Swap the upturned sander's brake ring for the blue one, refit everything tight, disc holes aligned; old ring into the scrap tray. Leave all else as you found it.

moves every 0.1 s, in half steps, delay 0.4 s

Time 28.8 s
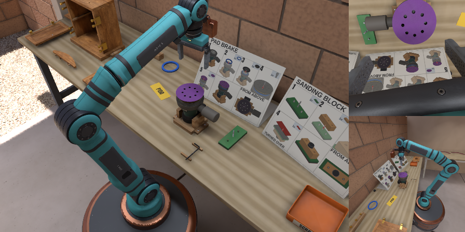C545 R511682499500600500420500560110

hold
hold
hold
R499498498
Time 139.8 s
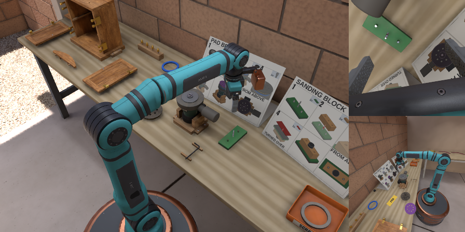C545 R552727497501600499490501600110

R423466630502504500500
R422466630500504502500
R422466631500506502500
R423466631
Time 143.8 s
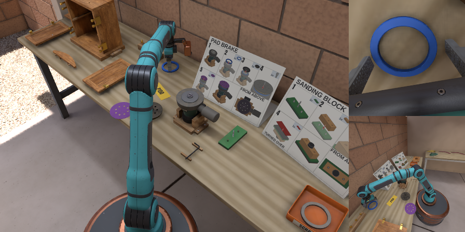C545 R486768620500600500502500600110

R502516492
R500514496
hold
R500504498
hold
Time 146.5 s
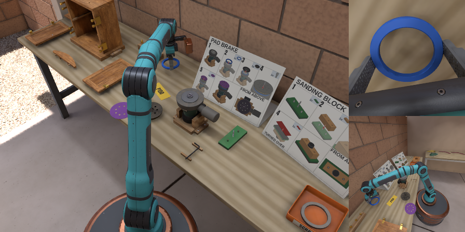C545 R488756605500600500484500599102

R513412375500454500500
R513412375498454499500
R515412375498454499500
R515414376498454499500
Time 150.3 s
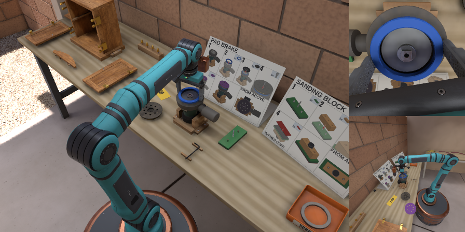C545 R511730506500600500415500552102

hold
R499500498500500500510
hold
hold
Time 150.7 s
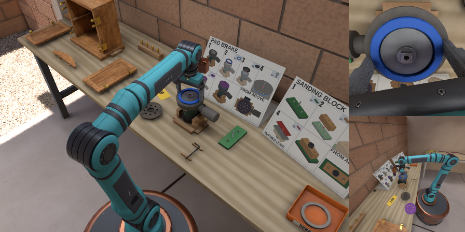C545 R511731506500600500415500552102

hold
R499494498
R497472499
R488448503500498500500
R456440515500496500500
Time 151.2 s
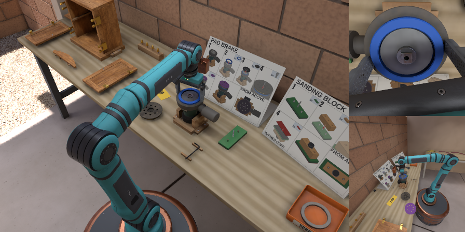C545 R511731506500600500415500552110

R417450529500494500500
R386472543500492500500
R369492550500490500488
R368516551500488500500
R373542548501486502483
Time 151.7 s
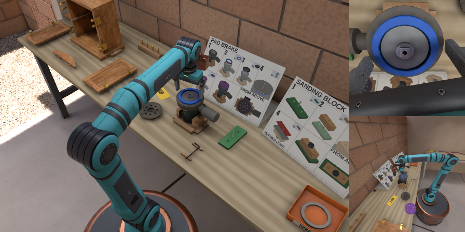C545 R508724507500600500414500551110

R395576541501484502500
R415604532501480502486
R438628524501478502500
R452638520501478502491
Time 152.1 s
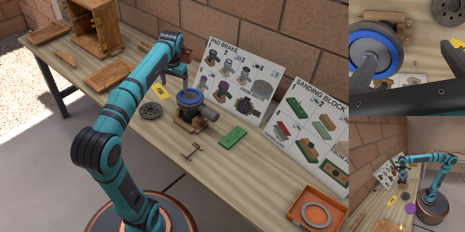C545 R489723514501600500412501547089

R461642516501478502500
R465638514501480502500
R474622509502484499500
R483598505502490499500
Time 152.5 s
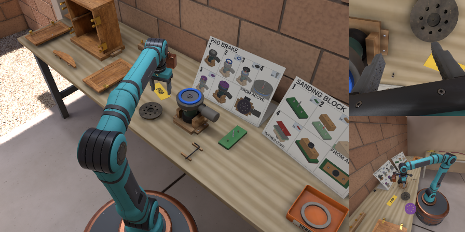C545 R476739520501600500407501537063

R492562500502494499500
hold
hold
hold
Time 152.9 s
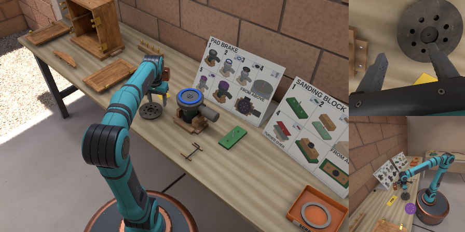C545 R471760522500600500404500527062

hold
R499512498
R499522498
R499524498
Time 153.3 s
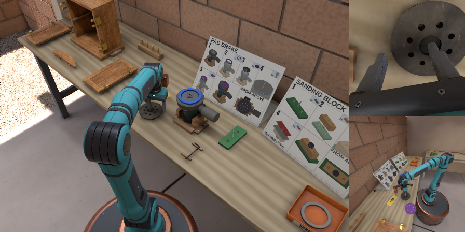C545 R471766522500600500403500526062

R500516500
hold
R499502498
R499500498
R499500498500500500460
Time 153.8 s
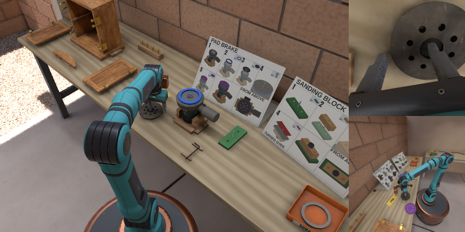C545 R471769522500600500403500526062

R499498498500500500460
R499498498500500500460
R499498498500500500490
R499498498500500500490
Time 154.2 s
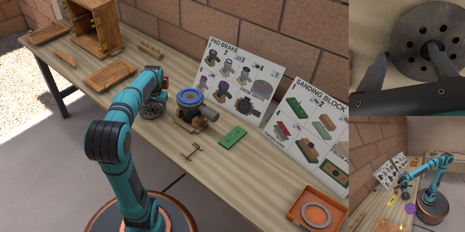C545 R471770522500600500403500526062

R499498498500500500490
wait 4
R501474498
R505446497
R517412493
R530388488
R541376483
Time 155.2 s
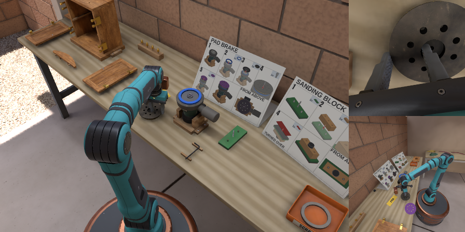C545 R471770522500600500403500526045

R547370481
R549370481
R551370482
R558374478500502500500
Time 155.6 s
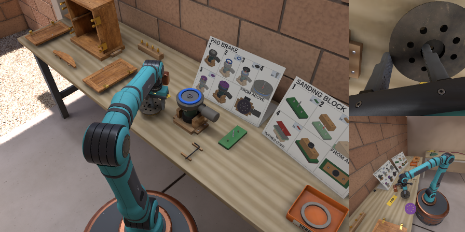C545 R473757522500600500403500526045

R568382474
R586404465
R600428456
R615454450
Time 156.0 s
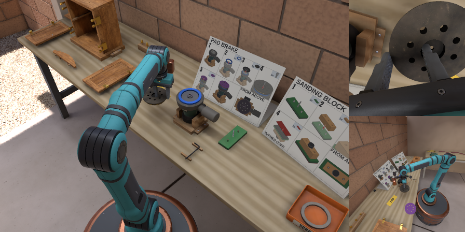C545 R481738519500600500403500526045

R623472448
R626484445
R622492446
R600504456
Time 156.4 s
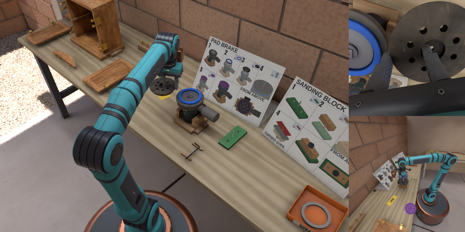C545 R494723514500600501404500526045

R570516468
R538518481
hold
R505504496
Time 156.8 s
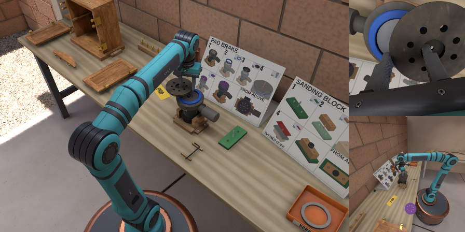C545 R513720506499600501404499526045

hold
hold
hold
R499502498
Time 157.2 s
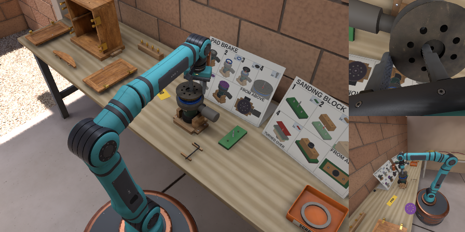C545 R520723503500600500404500526045

R499508498
R499512498
R498512499
R498510499
R498510499
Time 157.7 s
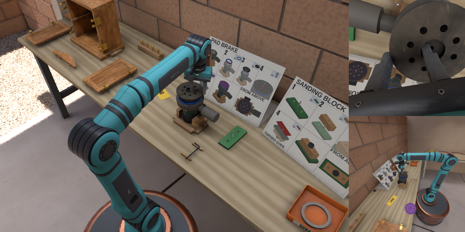C545 R520723503500600500404500526045

hold
hold
hold
R499502498500500500517
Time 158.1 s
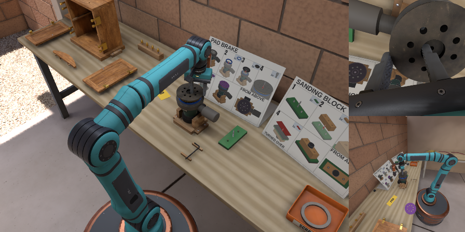C545 R520725503500600500404500526045

hold
hold
hold
R498486501
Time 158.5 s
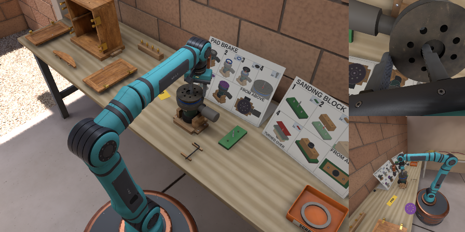C545 R520726503500600500404500526050

R496460501499502498500
R486444516496514495500
R467446540491532490500
R448458567487554485500
R433468590486570477500
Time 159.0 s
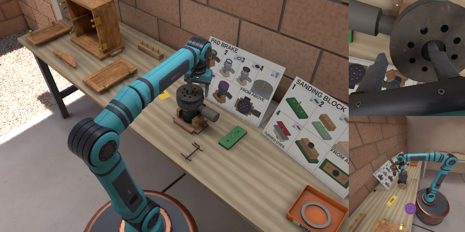C545 R520726503500600500404500526062

R424470603490580470491
R418470610495584464500
R424480608500584461491
R436498603506584458500
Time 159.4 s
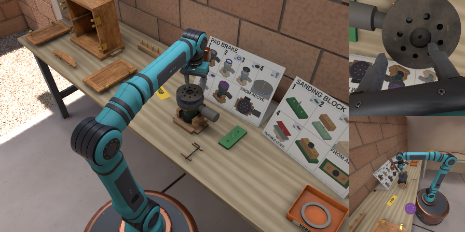C545 R516718510505600495410506543062

R463530585512580457490
R496572565515574457500
R524606544520568458490
R541626533521562461500
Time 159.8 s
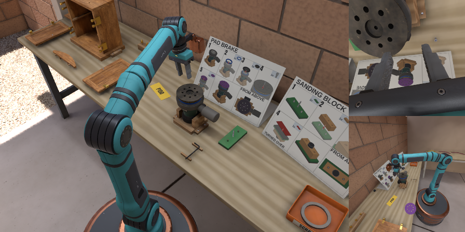C545 R504714526519597486439523576044

R549632527524556463493
R550634528526552464500
R548632527529548464500
R548632528530544466500
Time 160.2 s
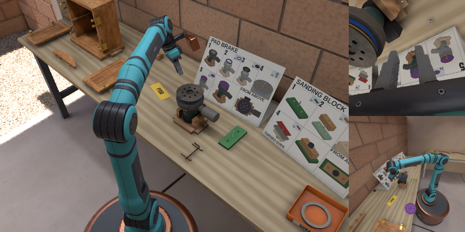C545 R503725537535592483480525595024

R540620523528534472500
R528604514519524481500
R516576507512512489500
hold
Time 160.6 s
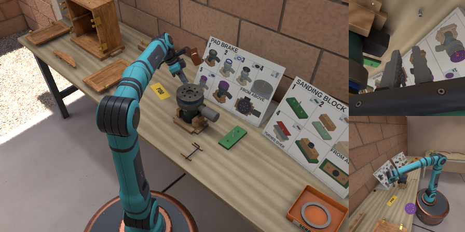C545 R510746542548586483512513598018

R502518500
hold
hold
R499498498
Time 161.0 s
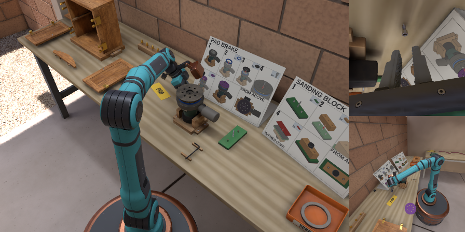C545 R515762545555582485525501597018

hold
R499504498
R501516498
R501522498
R501520498
R499512498
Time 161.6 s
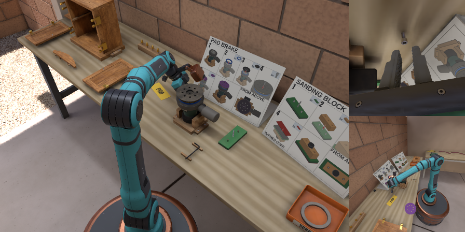C545 R515764545555582485525500597018

hold
hold
hold
R501498498501500502482
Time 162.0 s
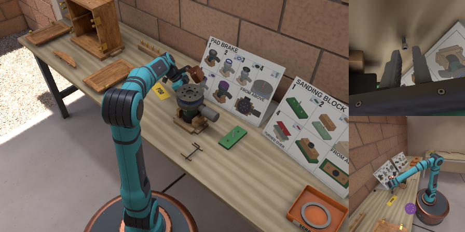C545 R515767545555582485525500597018

hold
hold
hold
hold
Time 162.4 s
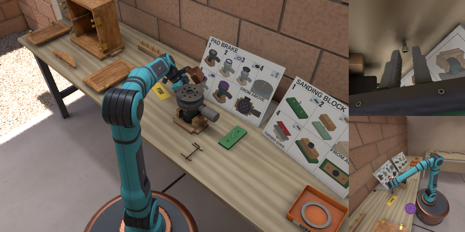C545 R515767545555582485525500597017

hold
R499472496
R500442492
R499406480
R497384466
